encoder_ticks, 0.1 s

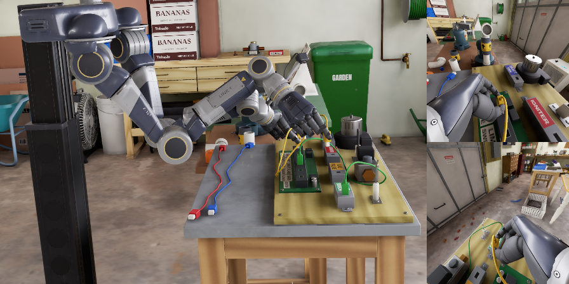R joints -12 44 -2 79 -37 -87 95, 664 -192 174, 60 13 -79, 20 -98 -1, 8, tips 15 30 124, 16 60 126, 7 45 63, -10 43 56, -22 41 51. L joints -39 31 22 78 -59 -82 117, 602 159 74, 65 2 -76, 1 -100 -2, 6, tips 15 -31 124, 16 -61 124, 7 -45 63, -10 -43 56, -22 -42 51. Torso joints 604. Base. Camera 549 -1758 556, -11 96 -24, 99 10 -5
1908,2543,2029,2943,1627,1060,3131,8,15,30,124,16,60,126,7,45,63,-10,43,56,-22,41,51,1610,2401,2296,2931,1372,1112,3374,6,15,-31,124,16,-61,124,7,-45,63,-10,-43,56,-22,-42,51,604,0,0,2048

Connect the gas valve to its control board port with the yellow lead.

1908,2544,2029,2942,1627,1060,3131,0,15,37,122,17,52,123,7,45,63,-10,43,56,-21,41,51,1611,2401,2297,2927,1373,1112,3375,0,17,-53,116,20,-40,116,7,-45,62,-10,-42,56,-21,-41,51,604,0,0,2048
